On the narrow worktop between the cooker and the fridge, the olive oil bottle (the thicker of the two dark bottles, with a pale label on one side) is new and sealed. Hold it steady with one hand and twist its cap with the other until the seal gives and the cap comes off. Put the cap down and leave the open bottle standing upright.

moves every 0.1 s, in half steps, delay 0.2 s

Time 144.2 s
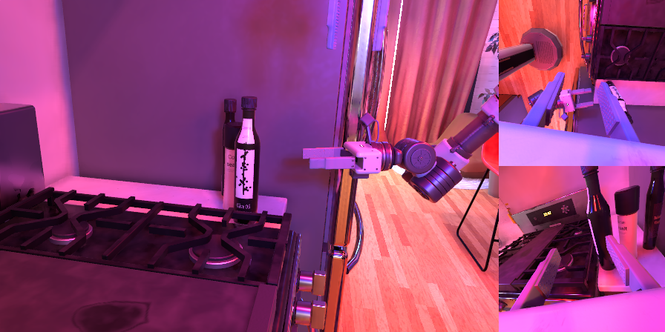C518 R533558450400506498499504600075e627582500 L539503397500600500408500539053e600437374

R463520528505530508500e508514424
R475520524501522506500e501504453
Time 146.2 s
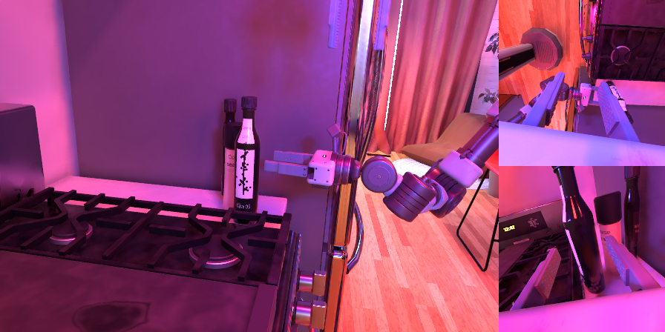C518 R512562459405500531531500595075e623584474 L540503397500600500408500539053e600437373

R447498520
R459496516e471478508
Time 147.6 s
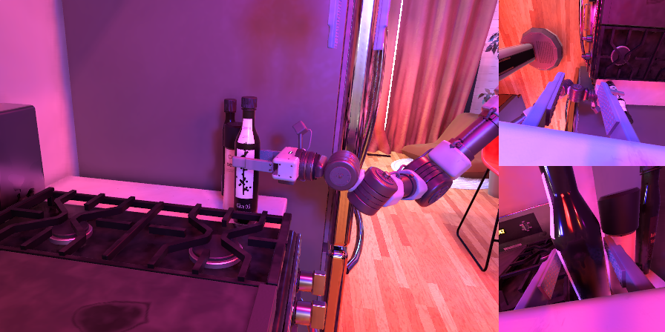C518 R497562464405500533533500595064e614577475 L540503397500600500408500539053e601437373

hold
hold
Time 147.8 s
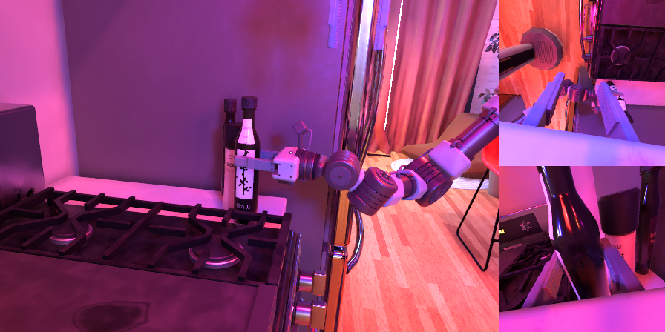C518 R497562464405500533533500595056e614577475 L540503397500600500408500539053e601437373

hold
hold
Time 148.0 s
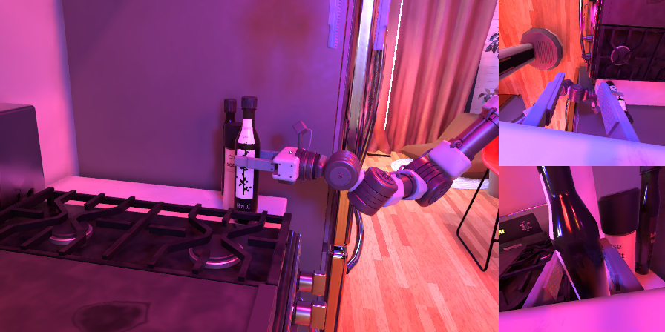C518 R497562464405500533533500595056e614577475 L540503397500600500408500539053e601437373

hold
hold
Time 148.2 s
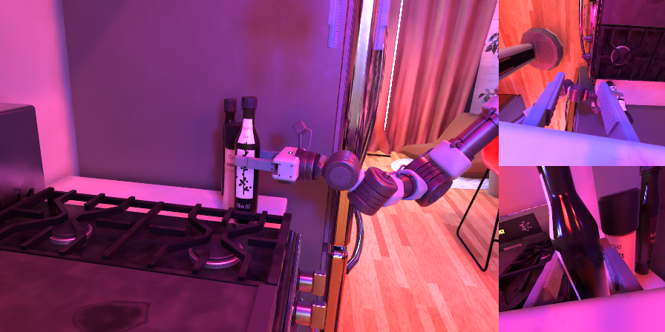C518 R497562464405500533533500595055e614577475 L540503397500600500408500539053e601437373

R504498500
hold
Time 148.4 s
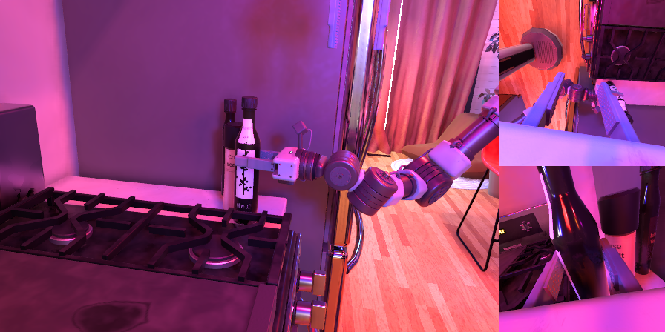C518 R497562464405500533533500595055e614577475 L540503397500600500408500539053e601437373

hold
R504474500 L510504525500504500500
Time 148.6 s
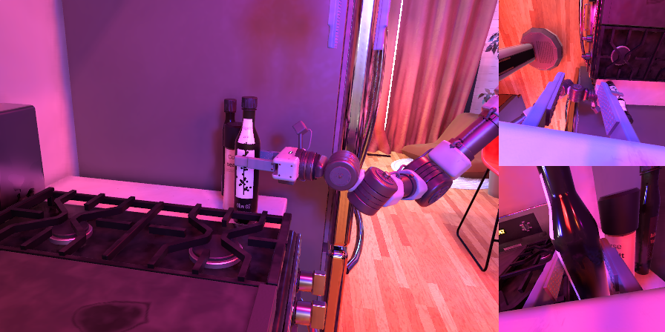C518 R497562464405500533533500595055e614577475 L540503397500600500408500539053e601437373

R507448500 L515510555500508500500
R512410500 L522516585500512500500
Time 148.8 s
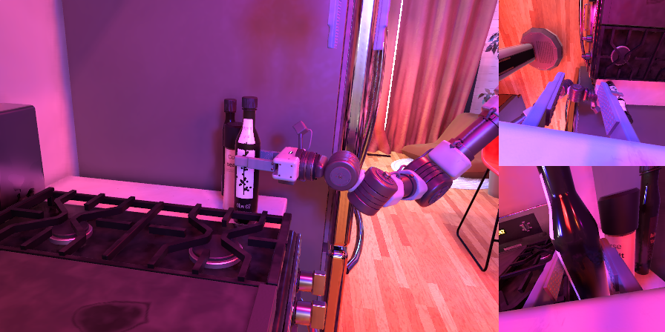C518 R497562464405500533533500595055e614577475 L540503397500600500408500539053e601437373

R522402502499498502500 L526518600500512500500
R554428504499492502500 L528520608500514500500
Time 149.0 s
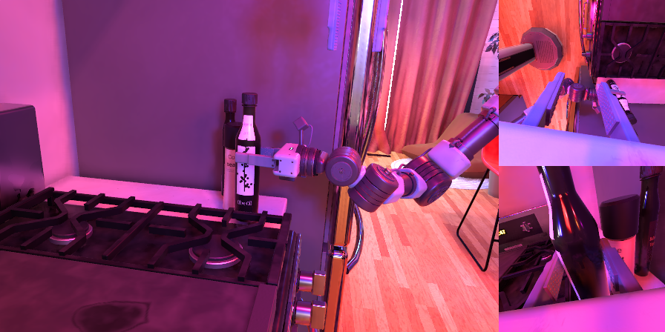C518 R497558464405500532532499595056e613576475 L541504401500600500409500541053e600437375

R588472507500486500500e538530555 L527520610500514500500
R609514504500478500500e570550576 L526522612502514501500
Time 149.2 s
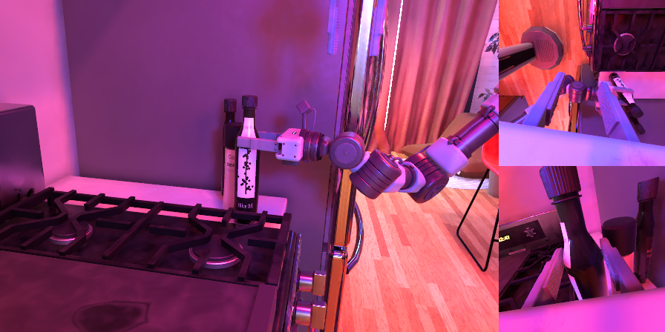C518 R499549464405500532532500595056e611574475 L543506411500600500410500545053e600438379

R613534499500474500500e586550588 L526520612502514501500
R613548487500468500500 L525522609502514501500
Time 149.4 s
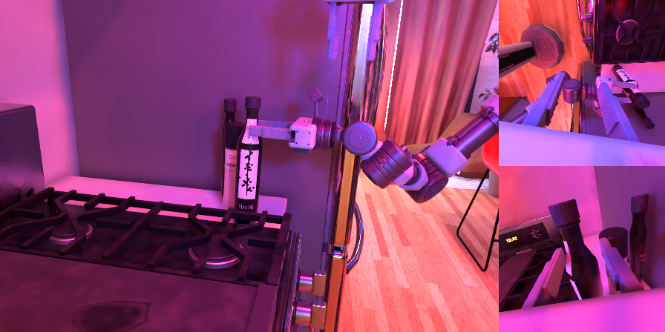C518 R506545464404500527527500596056e614577479 L545508421500600499413501549053e599439386

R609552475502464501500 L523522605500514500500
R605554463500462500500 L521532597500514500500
